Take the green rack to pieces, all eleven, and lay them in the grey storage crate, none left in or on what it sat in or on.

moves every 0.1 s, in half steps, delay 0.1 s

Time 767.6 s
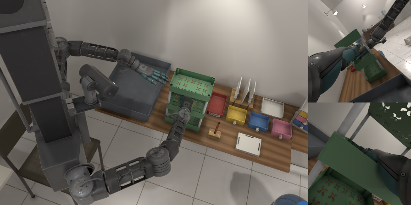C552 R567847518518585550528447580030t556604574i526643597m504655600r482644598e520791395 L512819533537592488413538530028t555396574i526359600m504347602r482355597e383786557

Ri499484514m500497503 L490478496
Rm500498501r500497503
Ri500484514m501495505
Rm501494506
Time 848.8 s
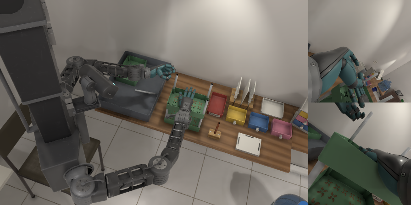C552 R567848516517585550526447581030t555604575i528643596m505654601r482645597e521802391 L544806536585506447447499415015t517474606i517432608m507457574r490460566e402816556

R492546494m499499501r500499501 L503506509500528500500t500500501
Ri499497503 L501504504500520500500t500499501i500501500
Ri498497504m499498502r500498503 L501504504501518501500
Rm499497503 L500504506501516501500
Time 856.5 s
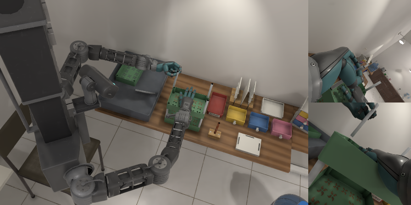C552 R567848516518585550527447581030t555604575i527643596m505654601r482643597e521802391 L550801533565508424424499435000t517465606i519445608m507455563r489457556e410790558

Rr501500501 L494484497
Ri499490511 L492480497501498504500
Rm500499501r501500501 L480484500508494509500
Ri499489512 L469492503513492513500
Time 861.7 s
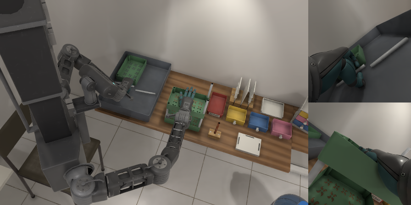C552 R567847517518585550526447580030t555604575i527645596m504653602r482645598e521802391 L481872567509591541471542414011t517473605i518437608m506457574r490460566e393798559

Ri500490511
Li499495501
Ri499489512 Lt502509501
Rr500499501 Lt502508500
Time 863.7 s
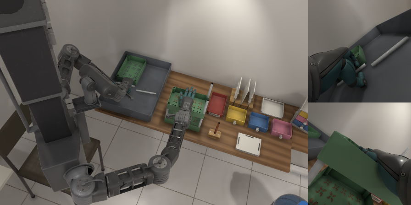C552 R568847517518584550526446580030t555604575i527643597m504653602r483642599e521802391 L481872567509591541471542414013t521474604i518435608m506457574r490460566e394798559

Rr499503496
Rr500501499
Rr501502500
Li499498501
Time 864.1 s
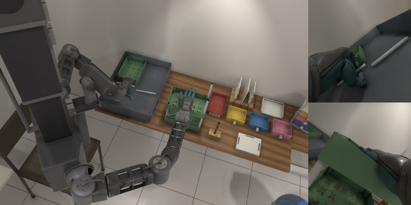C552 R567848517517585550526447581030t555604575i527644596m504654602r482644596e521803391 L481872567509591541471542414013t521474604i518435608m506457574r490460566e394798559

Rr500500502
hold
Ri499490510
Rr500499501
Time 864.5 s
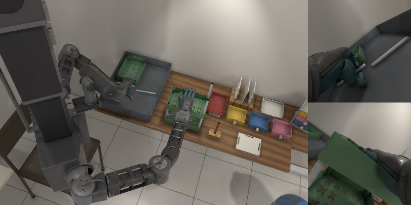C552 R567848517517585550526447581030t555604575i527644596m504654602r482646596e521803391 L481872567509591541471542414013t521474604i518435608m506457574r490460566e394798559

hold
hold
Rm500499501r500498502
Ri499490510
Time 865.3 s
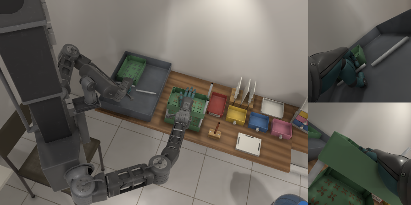C552 R567848517517585550526447581030t555604575i526643597m504653602r482645597e521803391 L481872567509591541471542414013t521474604i517435608m506457574r490460566e394798559

Ri500490511
Ri500490511r500499502
Ri500490510
Ri500491510m501500500
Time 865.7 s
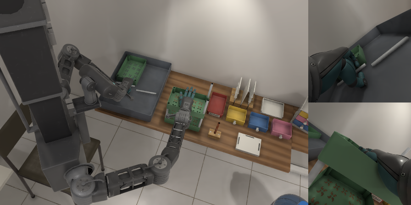C552 R567847517517585550526447580030t555604575i527645595m504653602r483645597e521803391 L481872567509591541471542414013t521474604i517435608m506457574r490460566e394798559

Rr500499501
Ri499490511m500501500r500498502
Ri499488512
hold
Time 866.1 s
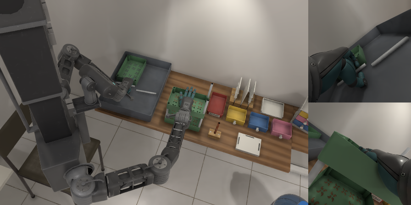C552 R567847517518585550526447580031t555604575i527645595m505654601r483645597e521803391 L481872567509591541471542414013t521474604i517435608m506457574r490460566e394798559

Rm500500499
Rm500499500
Rm500500499
Rm500499501
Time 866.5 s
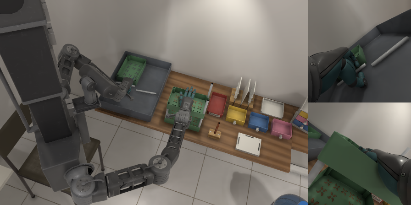C552 R567847517518585550526447580030t555604575i527644597m504654601r483645598e521803391 L481872567509591541471542414013t521474604i517435608m506457574r490460566e394798559

hold
hold
Li500498500
L492512494t497507502i499497500
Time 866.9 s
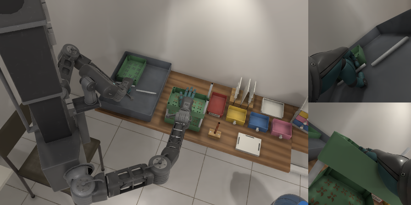C552 R567847517518585550526447580030t555604575i527644597m504653602r483645597e521803391 L481872567509591541471542414013t521474604i518435608m506457574r490460566e394798559

R486550489499500504500r499499501 L494500494499502499500t496504502
R483552489501500507500 L500480492494506494500t496502502i500497500
R483552489501498507500e497538491 L509444492490508487500t498498501i500499500
R483554489503498506500e497542491 L517416489485510484500t500496500
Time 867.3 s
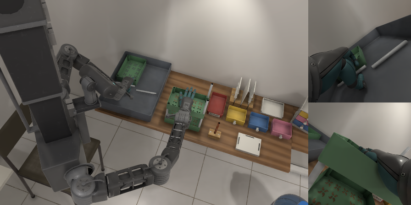C552 R567848516516585551528447580030t555604575i527644597m504653602r482645597e521803390 L482869567513592538470540413018t517477606i517433608m506457574r490460566e391798559

R485554490501500504500e496536493 L524408482479512481500t500499499i500502499
Re496532496 L533410473479514479500t500496498i501505498m500500498r500499498
Rr500497503 L540418464478516477500t500498500i500501500m500500501r500499500
L548426458478516477500t500496499i500503499m500500498r500500498
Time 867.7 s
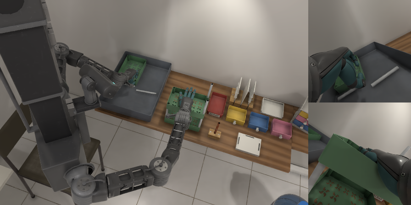C552 R566848516514585551528447580030t555604575i526644596m504653602r482646596e521805390 L491849562530593522467532411012t517474605i518436606m506457573r490459565e382795557

Ri500489511r501497503 L554432452476514479500t500500501i499497501m500500501r500501501
Rm500500501r501497504 L557434450475514477500
L558436448476516476500
L558436451476516476500
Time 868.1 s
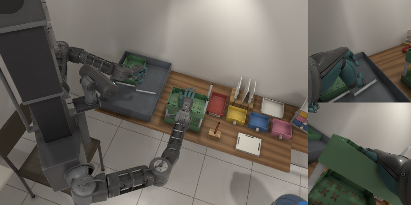C552 R566848516514585551528447580030t555604575i527644597m504655601r482645597e521805390 L505833552547588501462521410012t517472606i517434607m506457574r490460566e384792558

L560436450475516477500
Ri500489510m500497503 L560436450475516477500e533478502
L558438451476514476500e534474500
Rm500498502 L558438451476514476500e537482500
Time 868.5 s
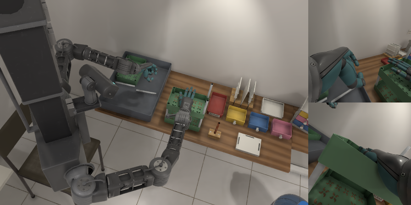C552 R566848516515585551528447580030t555604575i527643597m504654602r482645597e521805390 L520817541560577480454513412013t517473606i517433607m506457574r490460566e391789558

R486554489i499488511 L560440450478516477500e541484499
L564446454478516477500
Rr500496505 L571460461476514476500
L578478468475514477500
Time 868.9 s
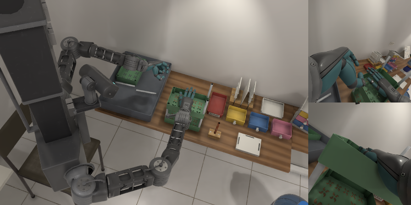C552 R566848516515585551528447580029t555604575i527642597m505654602r483646597e521805390 L535803531569560460446506416013t517473606i517433607m506457574r490460566e400784558

L589498477476514479500
Rr500495505 L596514484478514477500
L601524488478514477500
L600528491479514479500e591528475
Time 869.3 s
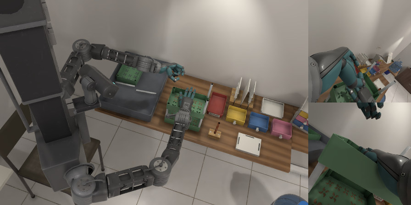C552 R567848516515585551528447580029t555604575i527642597m505653602r483645597e521805390 L556801526572540444438502422013t517473606i517433607m506457574r490460566e415786556

Rm499499501 L603528491479512479500e594534467
Ri499489511 L602530489478512477500
L599532489478512480500
L591528492480512483500
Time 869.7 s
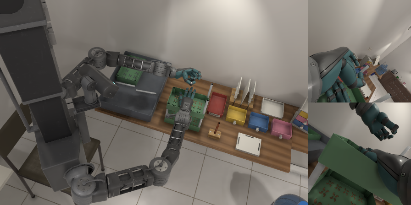C552 R566848516515585551528447580029t555604575i527643597m504653602r482645597e521805390 L582806524570515430429499429013t517473606i517433607m506457574r490460566e441794546

Ri500490511 L567518493486508486500
L537514495492504491500
L511514497496500496500
Ri500490510 L500506497
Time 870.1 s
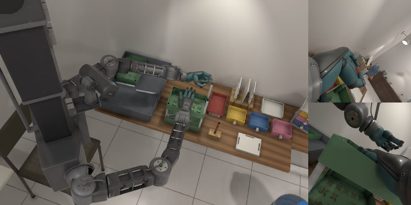C552 R566848516515585551528447580030t555604575i527644596m504653602r482645597e521805390 L593807523567505426426500433013t517473606i517433607m506457574r490460566e452795537

Ri500491510m500499501
Ri500491510
Ri499489511
Ri499487513
Rm501500500 L493508496
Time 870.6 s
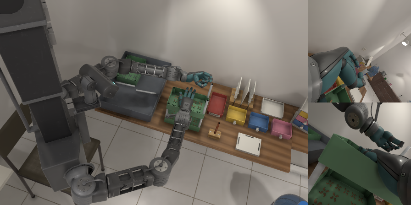C552 R566848516515585551528447580030t555604575i527644596m504653602r482645597e521805389 L593807523567504426426500433013t517473606i517433607m506457574r490460566e453796536

Ri500490510 L490510496
Ri500489510
L492506494
hold
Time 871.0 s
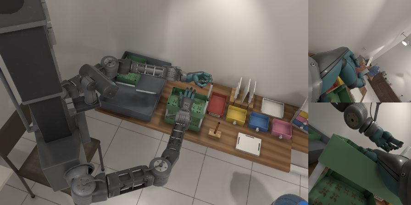C552 R566848516515585551528447580029t555604575i527643597m505653602r482645597e521805389 L593808523567504426426500432013t517473606i517433607m506457574r490460566e453796537

Ri500489511r500496505
Ri500490510 L494506494
Rm499500500r500496505 L499506490
Ri499489511 L506506483
L512508475500500503500
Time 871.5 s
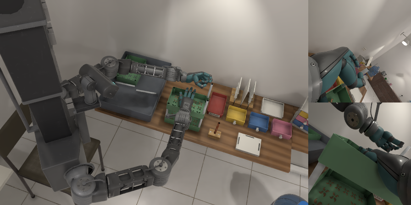C552 R566848516515585551528447580030t555604575i527643597m505653602r482646597e521805390 L593808523567504426426500432013t517473606i517433607m506457574r490460566e453796537

L513508473
Ri500490511m500500501 L509506480
L502508487
Rm500499501 L497508491
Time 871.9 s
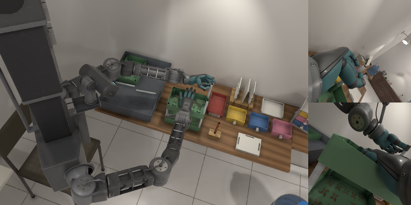C552 R566848516515585551528447580031t555604575i527644596m504655601r482646597e521805390 L597808519567505426426500432013t517473606i517433607m506457574r490460566e457796533

Ri500490510m500497503
Rm500498502
Rm500498502 Lt500495500i500505500
Ri499490509m500494505
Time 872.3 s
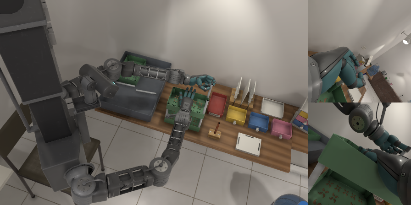C552 R567847516515584552528446579030t555604575i527643598m504655601r482645598e521805389 L597809518567505426426500432013t517473606i517433607m506457574r490460566e457797532

Ri499491509m500498501
Rm500494505r500497503 Li500505500
Ri500492508m500498501 Lt500499500
Rm500494505 Lt500499500i500505500
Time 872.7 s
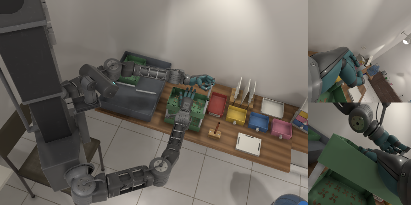C552 R567847516515584552528446579030t555604575i527642598m504654601r482644598e521805389 L597809518567505426426500432005t517468606i518438608m506457574r490460566e457797532

Ri500492508m500497500 Lt500497500i500505500
Ri499493507m500494504 Lt500497500i500505500
Rm500497501 Lt500500499i500501499
Rm500502496 Lt501498498i501503498m500500499r500499499
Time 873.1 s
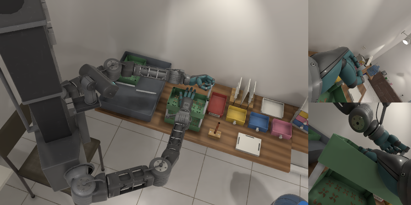C552 R567848516515585551528447580028t555604575i527643597m504650604r482645597e521805390 L597809518567505426426500432001t517466607i518443609m506457574r490460566e457797532

Rm500504495 Lt501495497i501505496m500500497r500500497
Rm500502498 Lt501494497i501506496
Ri500491509m500502500 Lt501494498i501507497m500500497r500500497
Lm500500497r500500497
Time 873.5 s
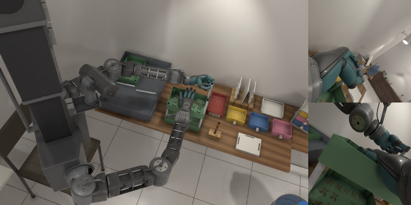C552 R566848516515585551528447580030t555604575i526644596m504653600r482645597e521805390 L597809518567505426426500432000t518466605i519444607m506457571r490460563e457797532

Rm500500502 Lt500494497m500500497
Rm500499502 Lm500500497r500500497
Ri500491510 Lm500500497
Rr501496505 Lt501494497m500500497r500499497
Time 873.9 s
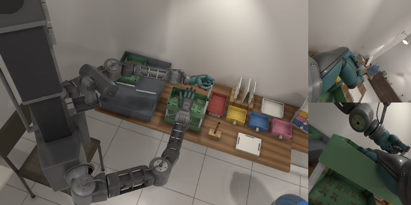C552 R566848516515585551528447580031t555604575i527644596m504655600r482646596e521805390 L597809518567505426426500432000t517465606i519444608m506457568r490460560e457797532

Rm500499501 Lt501492497i501508496m500500497
Lt502488494i503512493m500499498
Rm500499501 L494504497t502485492i503514491r500499499
Rm500498502 L494502497t502484492i503515491m500499499
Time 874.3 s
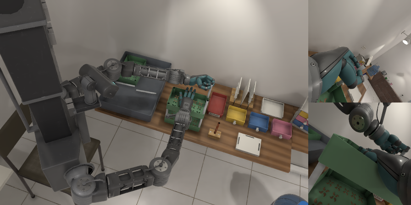C552 R566848516515585551528447580031t555604575i527644596m504654601r482646596e521805389 L597809518567505426426500432000t517465606i519444608m506456564r490459557e457797532

L493498496r500499499
L493496496t502485492r500499499
Ri500490510 L494492497i503515490
Rr500495506 L496490496
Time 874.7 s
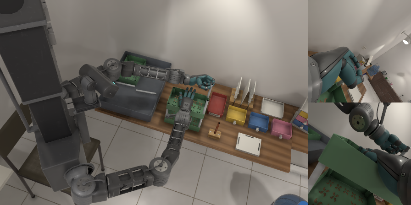C552 R566848516515585551528447580030t555604575i527644596m504653602r482646596e521805390 L597808518568505426426500432000t517464606i519444608m506455563r490458556e457796532

L494488497
Ri500490510r500494507 L494488497
L494486497
Rr501493507 L496486496
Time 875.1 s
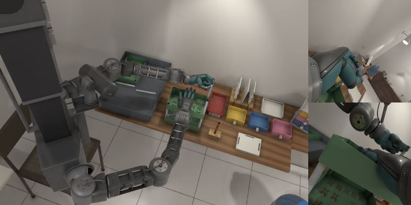C552 R566848516514585551528447580030t555604575i527644596m504653602r482646596e521805389 L597807518568505426426499432000t515464606i519444608m506455563r490457556e457795532

Ri500490510 L496488496
L494488497
Rr500494506 L496488499
L496484499
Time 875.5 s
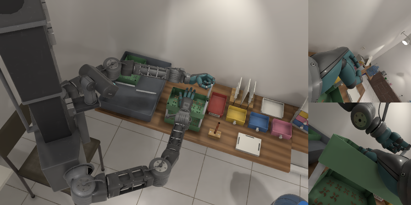C552 R566848516515585551528447580030t555604575i527644596m504653602r483645597e521805389 L597805518568505426426499432000t514464606i519444608m506455563r490457556e457794533

Rr500494506 L496482496
Rm501500501 L496484499
L496486499t507485492
L496506496504500504500
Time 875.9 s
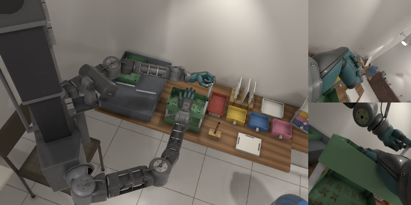C552 R566848516515585551528447580030t555604575i527643597m505655601r483644598e521805389 L597799519568504426426500432000t516464606i519444608m506455563r490457556e457791533

Rm500497503 L493516493
Rm499496504r500496505
hold
Rm499499501 L494506497
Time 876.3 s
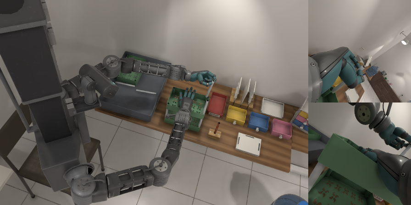C552 R566848516515584551528447580029t555604575i527643597m505653602r483644598e521805389 L597800518567506426426500433000t518465606i519445608m506455563r490457556e457790533

L494496497
Rr499495506 L494486497
Ri499491509m499500500 L493468496
L489454497
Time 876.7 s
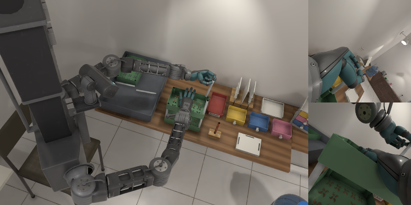C552 R566848516515585551528447580029t555604575i527643597m504653602r483645597e521805389 L597798518567506426426500432000t518465606i519445608m506455563r490457556e457789532

Rr499495505 L470450498506496506500
Rr499496505 L449464500513492513500
Ri499492509r499495505 L425478504518488519500
L411490504522486523500
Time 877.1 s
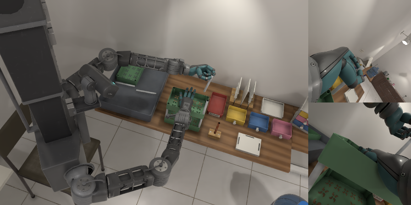C552 R567848516515585551528447580029t555604575i527643597m504653602r482645597e521805390 L592789519569512429428500430000t519465606i519445608m506455563r490457556e451778536

Rm501500500r500493507 L402496503522486526500e415430530
Ri499492509 L402498503522486526500
Ri499490510r500495505 L402502501525486526500e423460522
L405500501525486526500e429470519
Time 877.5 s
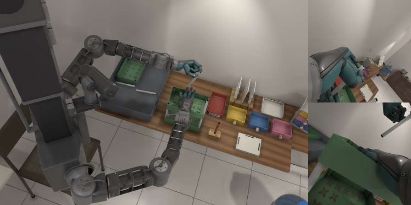C552 R566848516515585551528447580030t555604575i527644596m504654602r482644598e521805389 L573787521573535441437501423000t519465606i519445608m506455563r490457556e433765544

Ri499490510 L405504506524486527500e433480518
L405508512524486527500e436492518
Rr500495505 L407514519525486526500e440494514
Rm500499501 L408518523524486524500
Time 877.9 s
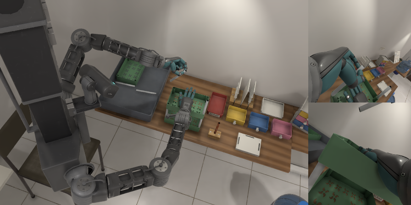C552 R566848516515585551528447580030t555604575i527643597m505654602r482644598e521805389 L553788524570558458445505416000t519465606i519445608m506455563r490457556e418761548

Rr500495506 L409522528522484526500e450510515
Rr500495506 L411524532524484527500e453518515
Rr500495506 L412528533525484526500t501484491e455512511
Rr500495505 L412530533525486526500e457516511
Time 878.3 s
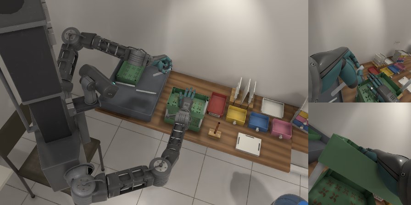C552 R566848516515585551528447580030t555604575i527643597m505653602r482645598e521805389 L534792531562576478454512412000t519465606i519445608m506455563r490457556e406762551

L415536533522486526500e463528514
L421546533521486524500
Rr500496505 L429560533520486523500
Rm499500500 L435570533520488520500e479542513
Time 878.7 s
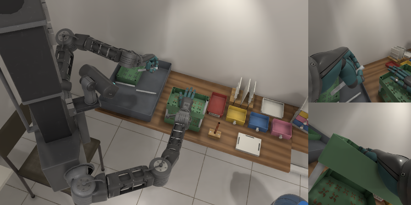C552 R566848516515585551528447580030t555604575i527643597m505653602r482644598e521805389 L516799540549587498460521411000t519465606i519445608m506455563r490457556e397768554

L439582532518488519500e479552515
L443588531517488517500e482550513
Rr500495505 L445590529514490517500e483548508
L445592529514490517500e482544507
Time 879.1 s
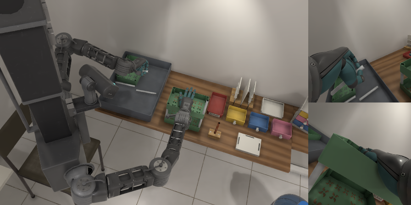C552 R566848516515585551528447580030t555604575i527643597m504653602r482645597e521805389 L503816548536592515465528411000t519465606i519445608m506455563r490457556e392778557

Rr500495505 L443590531517488517500e486544506
L445590529517488517500e486544506
Rm501500500 L445592529517490517500e489536503
Rr500496505 L445592529515490516500e490530501
